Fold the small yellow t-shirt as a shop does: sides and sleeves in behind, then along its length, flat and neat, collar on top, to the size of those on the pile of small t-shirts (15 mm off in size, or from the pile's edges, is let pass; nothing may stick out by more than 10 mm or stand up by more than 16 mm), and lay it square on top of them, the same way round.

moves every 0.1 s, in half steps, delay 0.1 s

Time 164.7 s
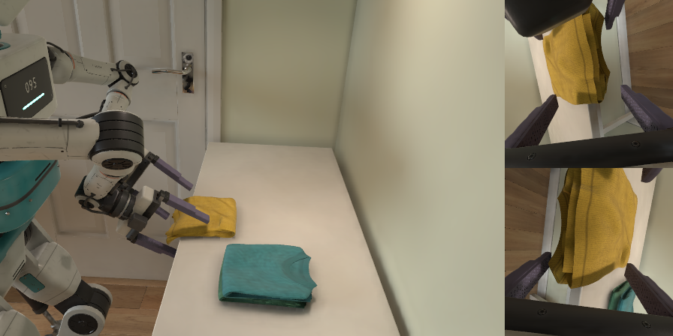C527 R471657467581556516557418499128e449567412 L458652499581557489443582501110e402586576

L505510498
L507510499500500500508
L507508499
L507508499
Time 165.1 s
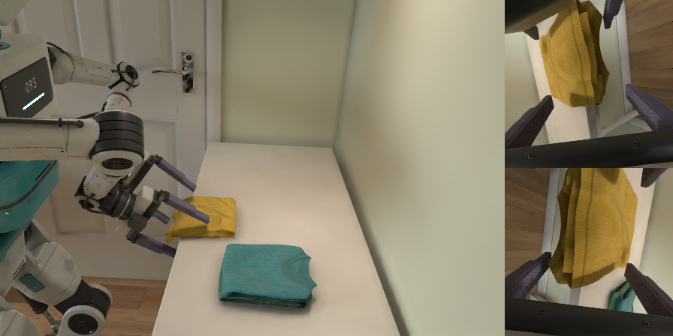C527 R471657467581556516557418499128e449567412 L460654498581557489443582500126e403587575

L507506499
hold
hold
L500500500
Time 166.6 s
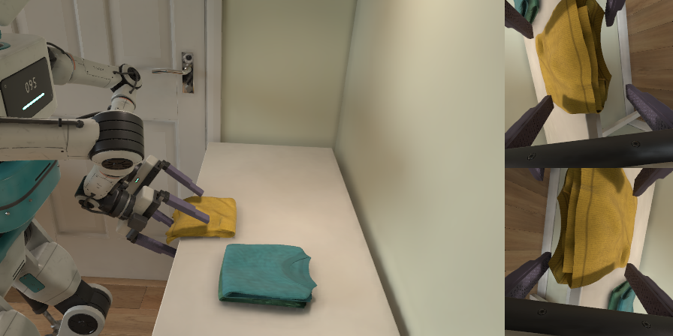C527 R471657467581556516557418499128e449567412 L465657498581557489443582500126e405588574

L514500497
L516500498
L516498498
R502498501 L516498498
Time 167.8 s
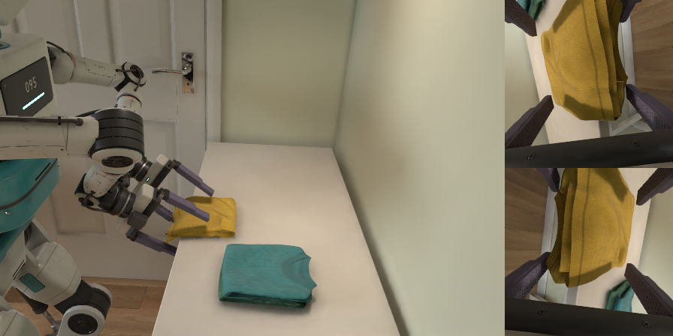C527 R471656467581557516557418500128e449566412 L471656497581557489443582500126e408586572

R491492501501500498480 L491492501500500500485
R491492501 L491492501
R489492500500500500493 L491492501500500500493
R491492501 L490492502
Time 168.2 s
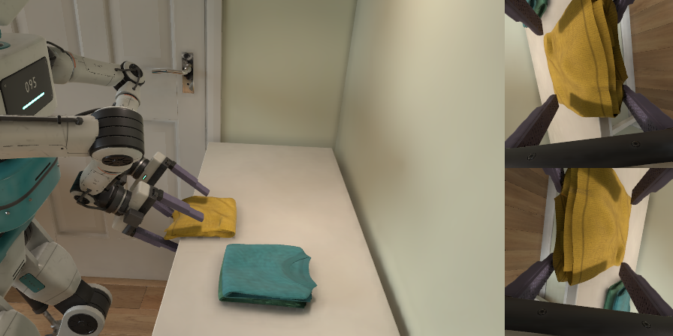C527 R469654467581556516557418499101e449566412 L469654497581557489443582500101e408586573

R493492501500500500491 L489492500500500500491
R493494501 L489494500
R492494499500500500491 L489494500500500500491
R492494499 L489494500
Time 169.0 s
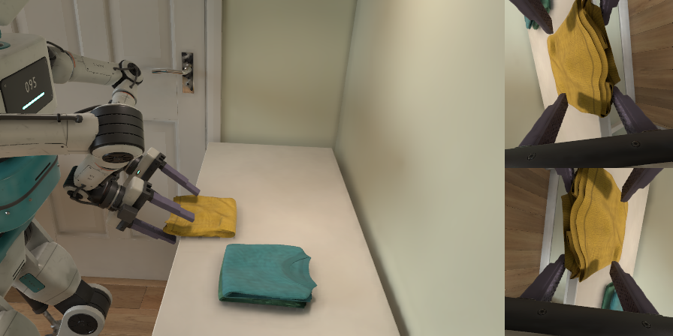C527 R466651467581556517557418499067e449565413 L465651497581557489442582500067e406585574

R498494499500500500491 L496496500500500500491
R500496500 L498496499
R502496501500500500495 L500496500500500500494
R502496501 L500496500
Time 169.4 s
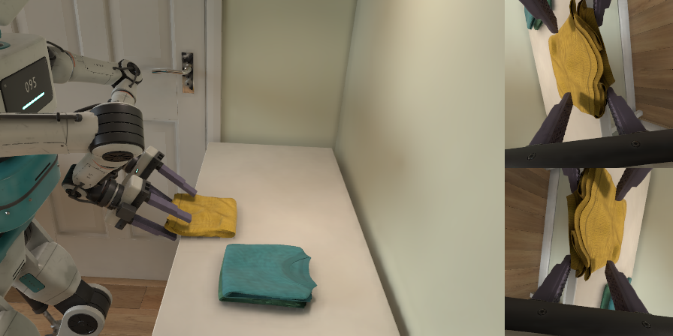C527 R465650467581556517557418499053e449564413 L465650497581557489442582500052e405585575

R502496501 L500496500
hold
hold
R500500500500500500497
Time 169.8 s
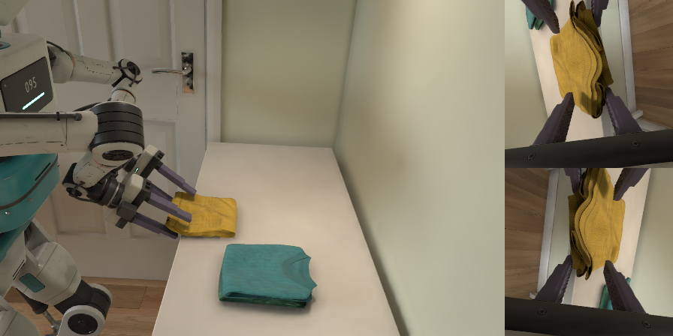C527 R466650467581556517557418499053e449563413 L465649497581557489442582500052e405585575

hold
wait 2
R498500499
R496500498 L498500499500500500497
R494500500 L496500500e505496498
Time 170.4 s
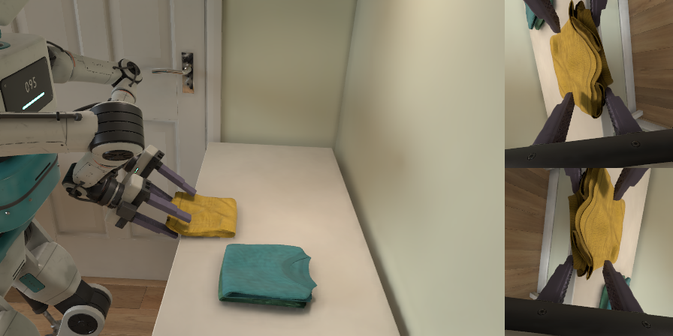C527 R465650467581556516557418499050e449563413 L465649497581557489442582500052e405585575

R491500501500500500497 L494500500500500500496
R489500500 L494500500
R489500500 L494500500
R491500501 L494502500
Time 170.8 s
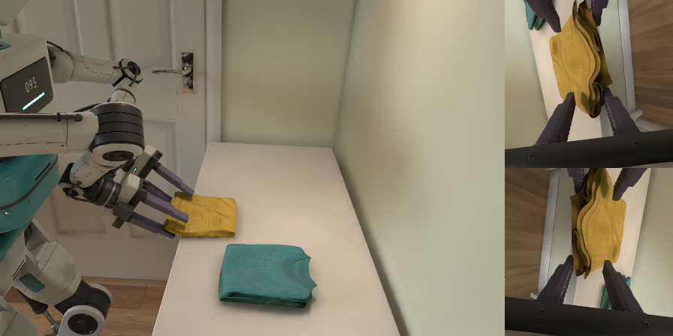C527 R463650467581556517557418499049e449564413 L463650497581557489443582500048e406584575

R491500501 L494502500
R491502501 L494502500
R494502500
R498500499
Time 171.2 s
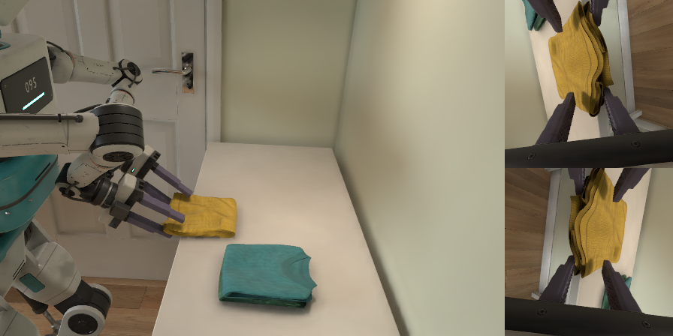C527 R461650467581556517557418499047e448565414 L462650497581557489442582500048e405585575

L499500502
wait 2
R500500500
R500502500500500500493 L500500500500500500492
R498504499 L500504500
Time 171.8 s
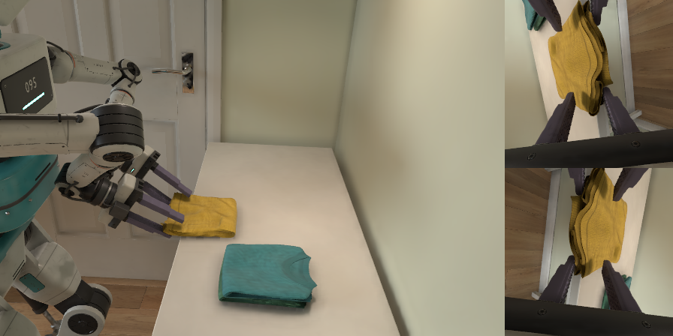C527 R461650467581556517557418499047e448565414 L462650497581557489442582500048e405585575

R497506501500500500486 L498506499500500500485
R497506501 L496506498
R496506500500500500479 L496506500500500500493
R496506500 L496506500
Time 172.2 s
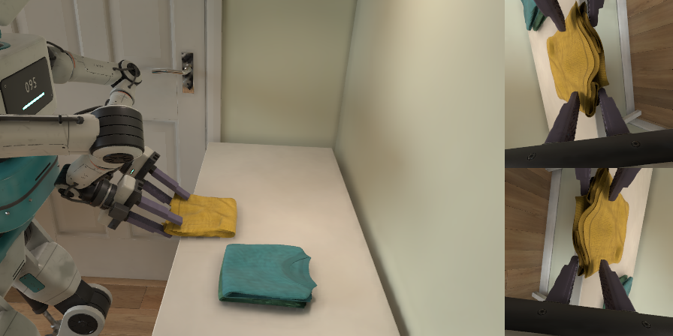C527 R461651467581556516557418499033e448566415 L462651497581557489442582500033e405585575

R496506500500500500493 L496506500500500500490
R496508500 L496506500500500500490
R496508500500500500492 L496508500500500500496
R496506500 L496506500
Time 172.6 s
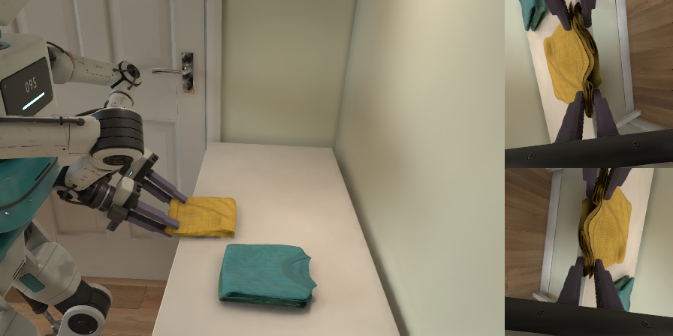C527 R460652467581556516557418499019e448567415 L461652497581557489443582500016e404586575

R496504498500500500497 L496506500500500500496
R496504498 L496506498
R496504500 L498504499
hold
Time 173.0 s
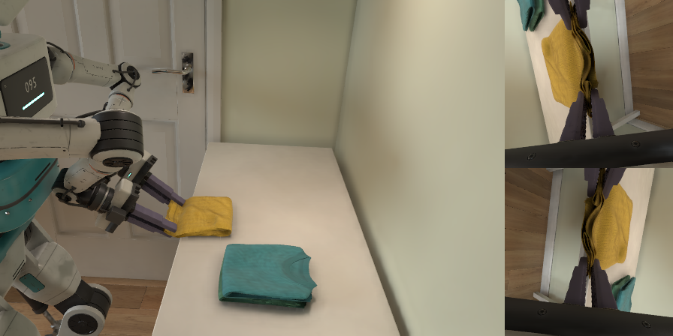C527 R459653467581556517557418499009e448568416 L460653497581557489443582500009e404587575

R500502500
R501502498500500500497 L500500500500500500497
R501502498500500500504
hold
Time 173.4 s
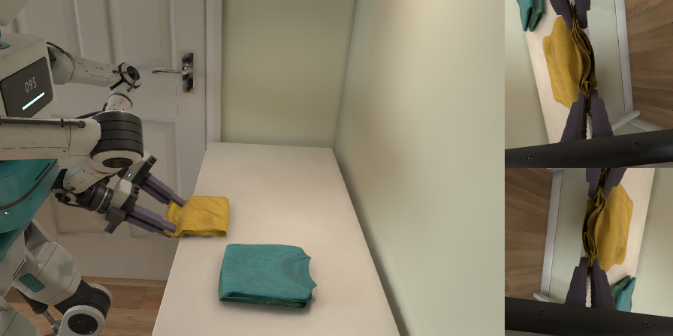C527 R459653467581556517557418499007e447569416 L459654497581557489443582500008e404587575

hold
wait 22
R502498501499500502500 L502498501501500503500
R502494501500500504500 L502494501
R504488500500500506500e503480493 L504488500500500504500
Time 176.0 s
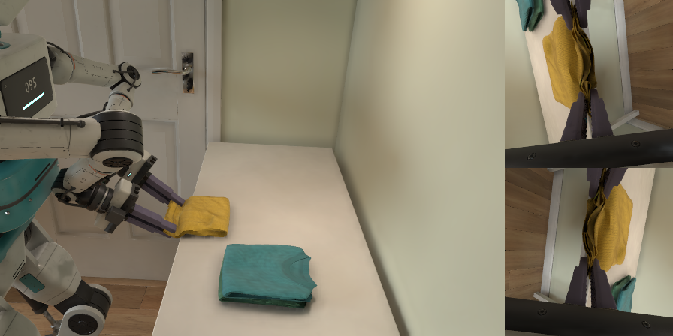C527 R459653467581557517557418499007e448569416 L460653497581558489442581501008e404587575

R507484499500500506500e504474491 L506484500500500506500
R507478499501500509500 L506478500500500511500
R509474499502500512500 L507474499500500511500
R509470499499500513500 L509470499499500513500
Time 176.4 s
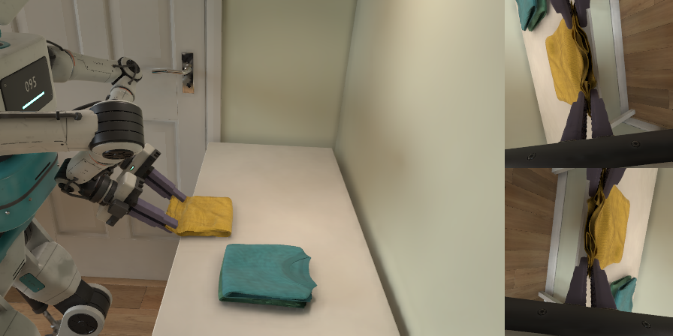C527 R460649467577561517562422499007e449563413 L461649497577563489437578501008e405583576

R511468500498500514500 L508470501501500513500
R511468500501500513500 L509466499501500513500
R511468500502500512500 L512468498500500511500
R511468500501500509500 L512468498501500509500
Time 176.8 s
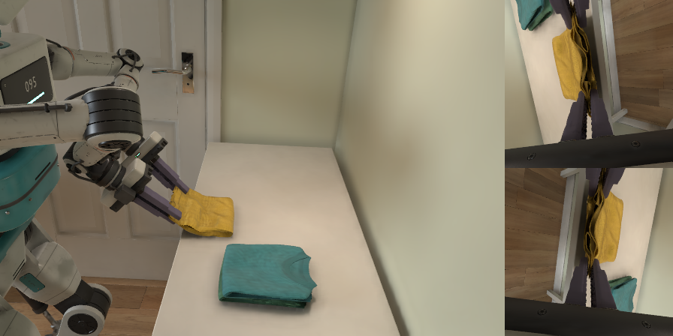C527 R462642466571569517570428499007e451555405 L463642497571570489430571501008e406576577

R513468501499500508500 L511468500501500509500
R515468500499500508500 L513466499501500509500
R515468500501500509500 L513468499499500508500e509464499
R513468501501500509500 L513468499499500508500e507468499
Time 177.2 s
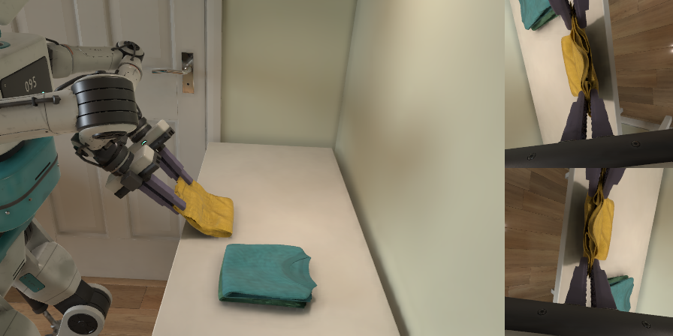C527 R465635467566573517574433499007e451548399 L465635497566574489425567501008e408570577

R513468499501500509500 L514468502501500509500e504474500
R515468500501500509500 L516470502501500509500e504476500
R515470500501500509500 L517470501501500509500e508474497
R515468500499500508500 L515468500501500509500
